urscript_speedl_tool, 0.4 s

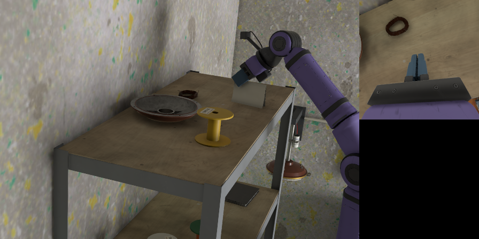R 213 410 1611, -60 71 37, 52 0 86, 2. Camera 881, 2 32 95, 100 -7 0

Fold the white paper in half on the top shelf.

speedl(in_tool([0.016, -0.018, -0.014, -0.19, -0.02, -0.19]), a=5)
rq_move(255)
